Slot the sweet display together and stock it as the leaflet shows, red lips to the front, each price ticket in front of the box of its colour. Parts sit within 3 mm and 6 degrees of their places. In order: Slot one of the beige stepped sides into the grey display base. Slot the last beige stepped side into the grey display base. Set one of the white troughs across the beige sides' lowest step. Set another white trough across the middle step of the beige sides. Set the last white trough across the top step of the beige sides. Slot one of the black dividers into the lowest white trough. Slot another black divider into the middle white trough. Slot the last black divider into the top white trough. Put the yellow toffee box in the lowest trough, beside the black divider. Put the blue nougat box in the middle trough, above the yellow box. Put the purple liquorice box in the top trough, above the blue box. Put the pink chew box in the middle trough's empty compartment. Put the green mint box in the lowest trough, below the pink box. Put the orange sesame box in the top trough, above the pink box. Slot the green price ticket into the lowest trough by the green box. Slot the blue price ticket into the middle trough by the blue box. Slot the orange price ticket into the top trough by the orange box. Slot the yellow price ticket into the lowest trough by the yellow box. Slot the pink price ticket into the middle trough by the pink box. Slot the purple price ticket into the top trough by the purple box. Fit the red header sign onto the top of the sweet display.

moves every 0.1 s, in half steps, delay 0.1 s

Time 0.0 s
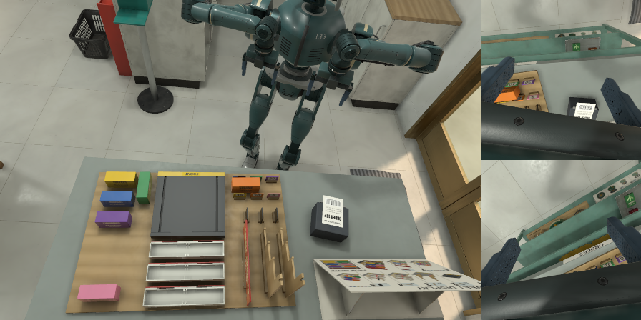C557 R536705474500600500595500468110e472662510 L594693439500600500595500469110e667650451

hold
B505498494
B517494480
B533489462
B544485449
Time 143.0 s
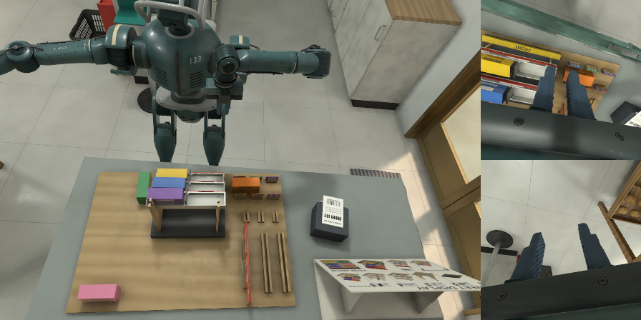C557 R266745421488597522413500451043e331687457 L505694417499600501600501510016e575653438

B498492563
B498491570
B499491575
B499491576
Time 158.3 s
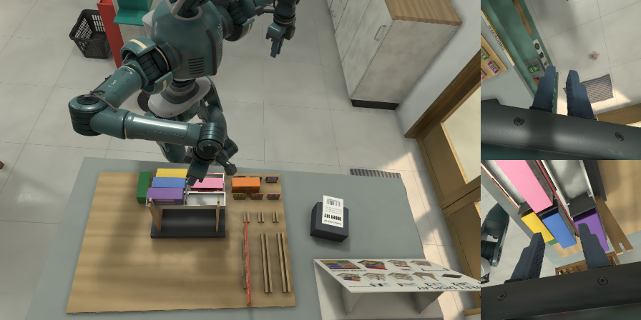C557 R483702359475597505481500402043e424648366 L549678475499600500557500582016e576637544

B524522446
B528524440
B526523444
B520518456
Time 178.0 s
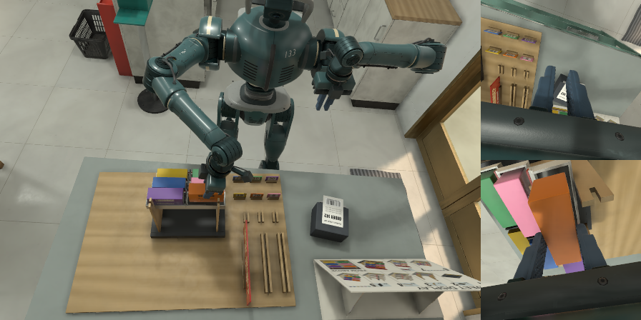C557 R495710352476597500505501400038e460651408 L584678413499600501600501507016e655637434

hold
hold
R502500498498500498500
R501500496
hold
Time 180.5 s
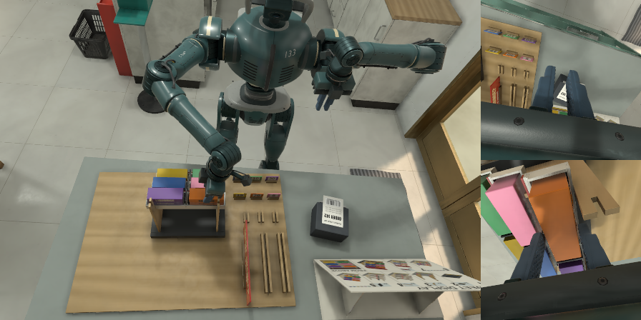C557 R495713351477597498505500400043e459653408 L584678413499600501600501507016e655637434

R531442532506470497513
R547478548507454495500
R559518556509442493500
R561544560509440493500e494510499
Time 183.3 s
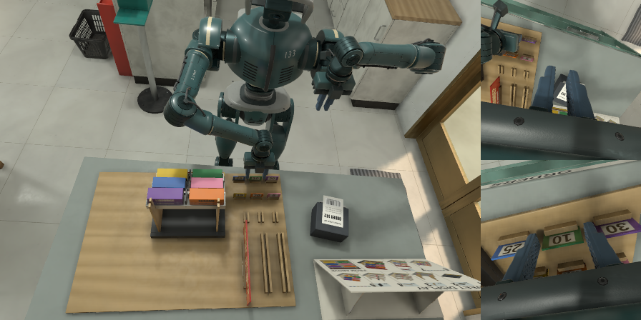C557 R540763395500600491600500506056e472677401 L584678413499600501600501507016e655637434

R500502500
R500500500500500500460
R500500500500500500460
R500500500500500500460
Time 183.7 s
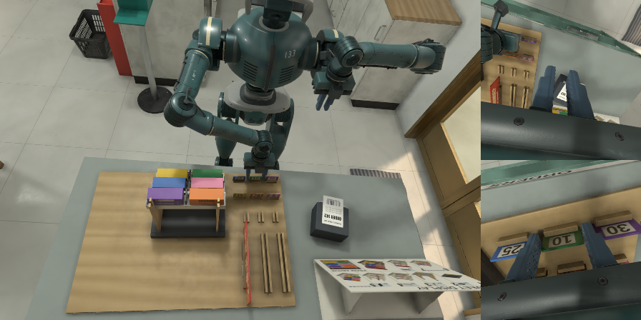C557 R540763395500600491600500505049e472677401 L584678413499600501600501507016e655637434

R500500500500500500490
R500500500500500500490
R500500500500500500490
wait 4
R500484500
R498464500
R494442499
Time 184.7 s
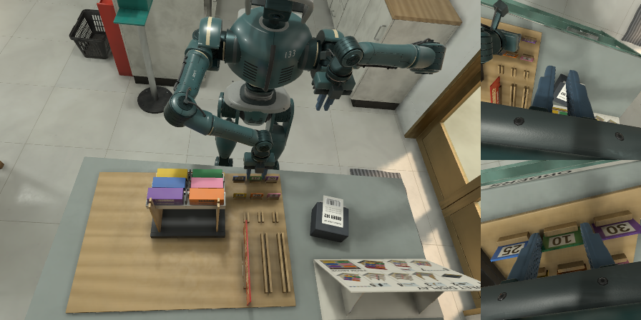C557 R540762395500600491600500506048e472677401 L584678413499600501600501507016e655637434

R484430498
R461422496
R441420496
R426420494
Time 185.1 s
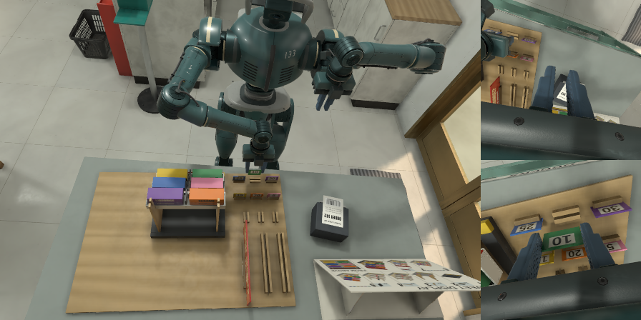C557 R536748395500600491600500506048e466668403 L584678413499600501600501507016e655637434

R420426493
R416434494e420462546
R410444495e419466554
R402466494
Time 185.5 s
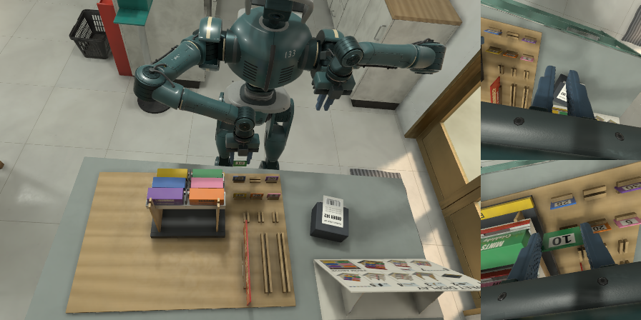C557 R520732394501600491600500506048e448659411 L584678413499600501600501507016e655637434

R396492493
R398516493
R412534493
R447552498
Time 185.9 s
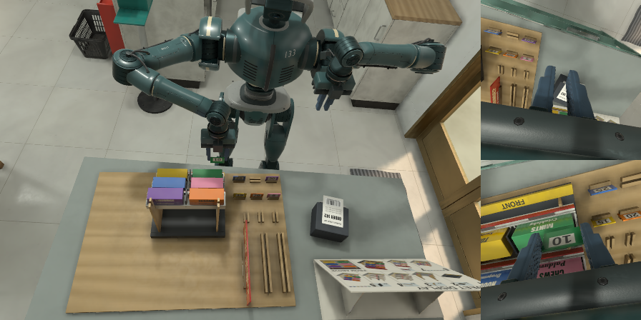C557 R499729393501600491600500506048e431659425 L584678413499600501600501507016e655637434

R480562499
R498556498
R502542500
R502522500e507502493
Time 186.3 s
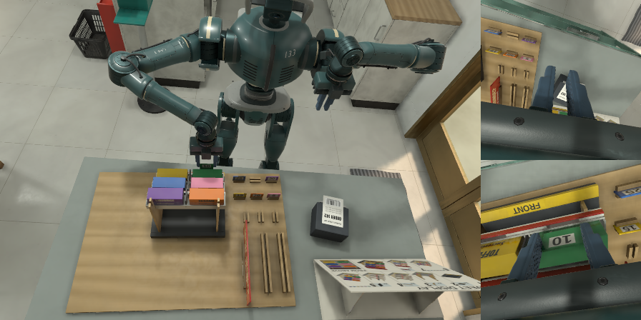C557 R492741392500600491600500506048e427665428 L584678413499600501600501507016e655637434

hold
hold
hold
R500502500
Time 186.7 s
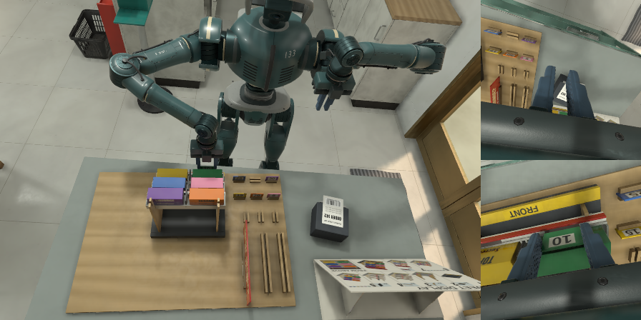C557 R492743392500600491600500506048e427666427 L584678413499600501600501507016e655637434

R500504498500502500500
R500506498
R502508498
R502510498
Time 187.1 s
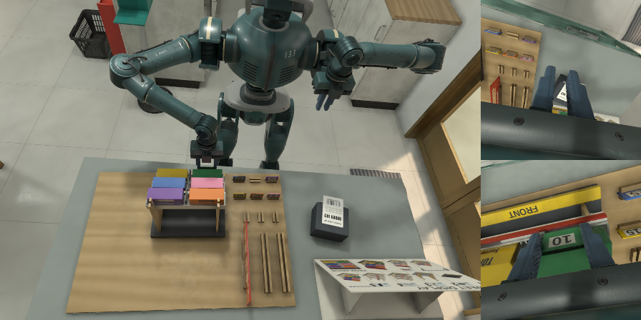C557 R492744392500600491600500505048e428666427 L584678413499600501600501507016e655637434

R500510498
R500512500
R500514500
R500516500
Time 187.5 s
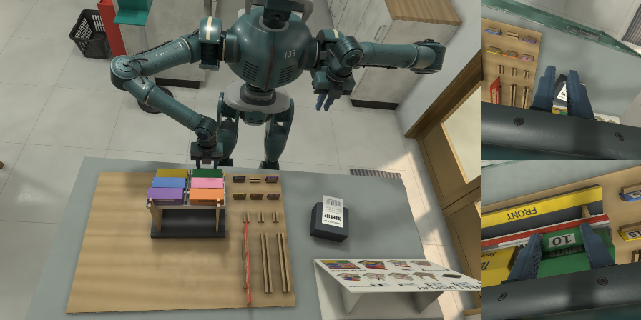C557 R492747392500600491600500505048e428667426 L584678413499600501600501507016e655637434

R500516500
hold
hold
hold
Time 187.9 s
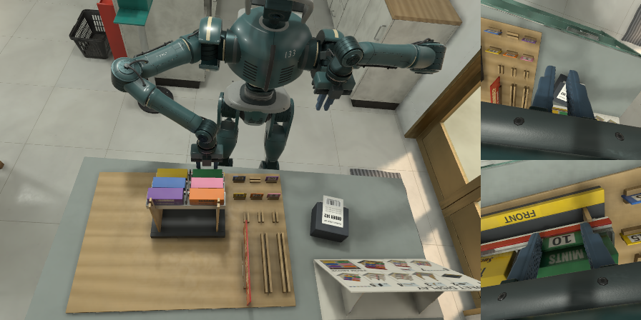C557 R492749392500600491600500505048e428668425 L584678413499600501600501507016e655637434

hold
R500502500500500500510
R500502500500500500507
hold
hold
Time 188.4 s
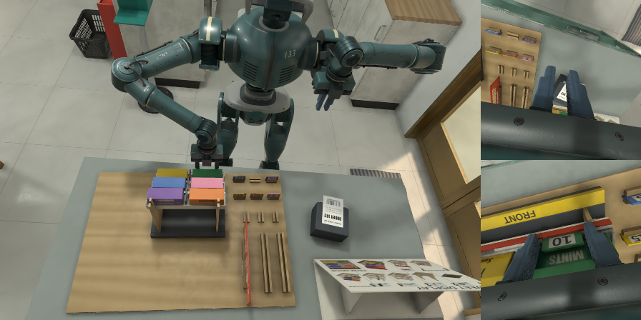C557 R492749392500600491600500505055e428668425 L584678413499600501600501507016e655637434

R500498500
R500480500
R500456500
R502430500
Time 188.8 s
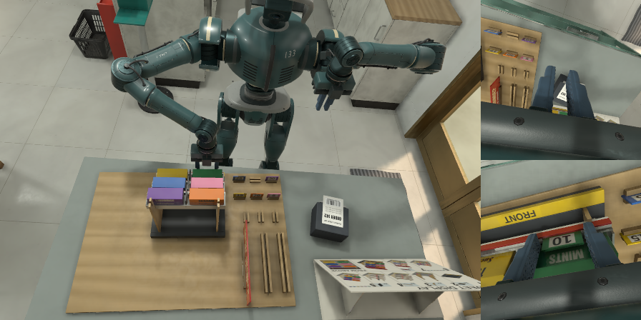C557 R492748392500600491600500505055e428668426 L584678413499600501600501507016e655637434

R506416501498500500500
R539430502494500501500
R580462507488500500500e550470454
R604498509486500500500e573482433
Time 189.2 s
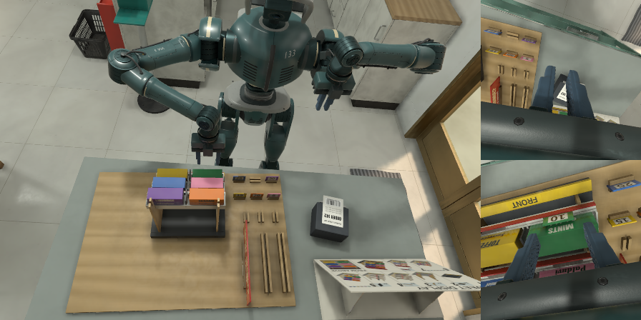C557 R495733392500599489600500505055e428662427 L584678413499600501600500507016e655637434

R605524511486500498500e583500431
R588550509488498498500
R570568508488498498500
R547578505492500499500
